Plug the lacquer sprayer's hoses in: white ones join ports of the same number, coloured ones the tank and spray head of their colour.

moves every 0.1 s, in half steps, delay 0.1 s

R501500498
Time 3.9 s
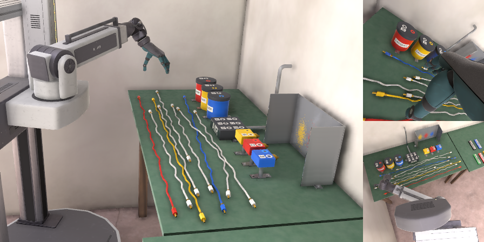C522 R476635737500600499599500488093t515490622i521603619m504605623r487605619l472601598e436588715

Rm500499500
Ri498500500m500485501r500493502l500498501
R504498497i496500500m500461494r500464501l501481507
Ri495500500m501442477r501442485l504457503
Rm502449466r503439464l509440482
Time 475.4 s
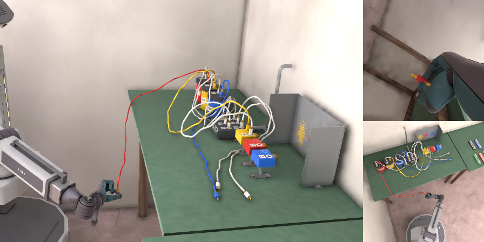C522 R447740630582517554445500583000t519536604i520558604m507533570r492529564l483531556e401722593

R501452498e500450500
R503446499e500446500
R502442501e500442500
R500446500e499446502
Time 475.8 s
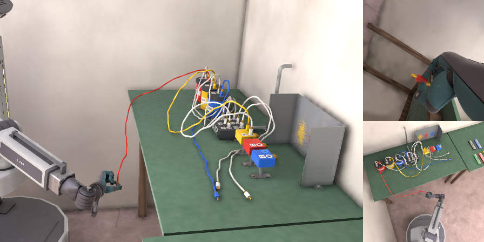C522 R447728630582517554445500583000t519536604i520558604m507533570r492529564l483531556e401711593

R500454500e500454500
R501458498500500500500e500456500
R503460499e500458500
R503458499e500456500
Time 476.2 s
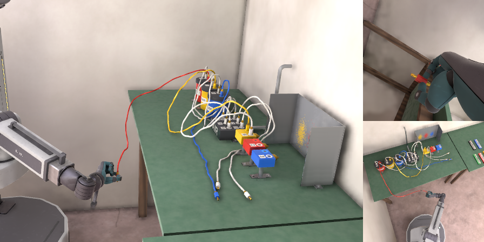C522 R447719630582517554445500583000t519536604i520558604m507533570r492529564l483531556e401701593

R500452500e499452502
R500452500e499452502
R500456500e498456499
R503462499e500460500
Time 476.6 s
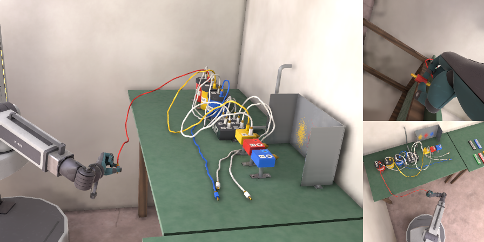C522 R447709630582517554445500583000t519536604i520558604m507533570r492529564l483531556e401691593

R503458499e500458500
R500454500e500454500
R500460500e499460502
R501460498e500460500
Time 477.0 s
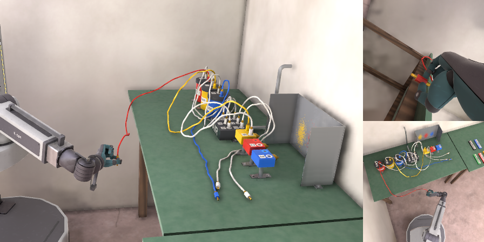C522 R447699630582517554445500583000t519536604i520558604m507533570r492529564l483531556e401682593

R503458499e500458500
R500458500e500456500
R500456500e500454500
R501452498e500452500
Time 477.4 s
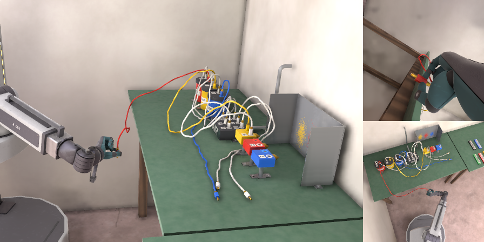C522 R447690630582517554445500583000t519536604i520558604m507533570r492529564l483531556e401672593

R503454499e500454500
R502456501e500454500
R502456501e500456500
R501458498e500458500
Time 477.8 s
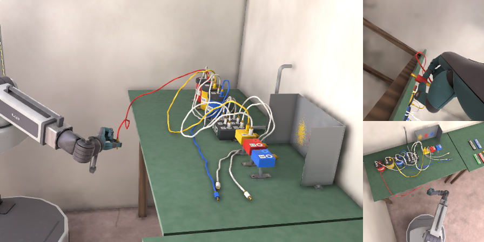C522 R447680630582517554445500583000t519536604i520558604m507533570r492529564l483531556e401662593

R501458498e500458500
R501454498e500454500
R502454501e500454500
R502458501e500458500
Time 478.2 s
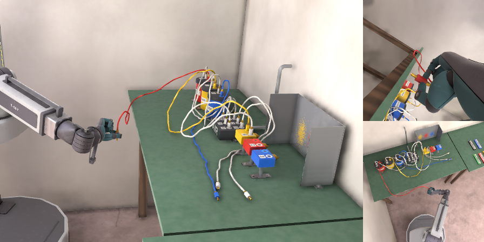C522 R447670630582517554445500583000t519536604i520558604m507533570r492529564l483531556e401653593

R501462498e500460500
R501460498e500458500
R502456501e500456500
R502458501e500458500
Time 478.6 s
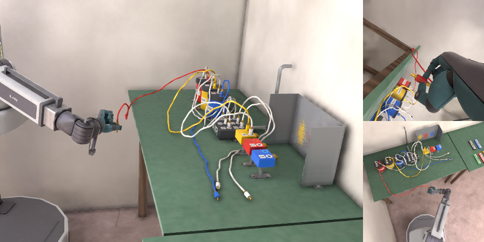C522 R447661630582517554445500583000t519536604i520558604m507533570r492529564l483531556e401644593

R501460498e500460500
R501462498e500460500
R503466499e500462500
R503470499e502468501
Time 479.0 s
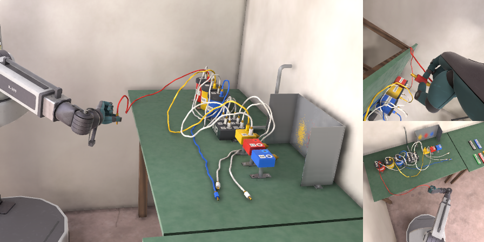C522 R447653630582517554445500583000t519536604i520558604m507533570r492529564l483531556e401635593

R500476500
R500482500e499482502
R501488498
hold
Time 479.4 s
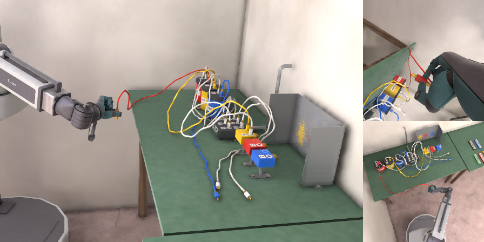C522 R447649630582517554445500583000t519536604i520558604m507533570r492529564l483531556e401631593

R503500499
hold
hold
hold
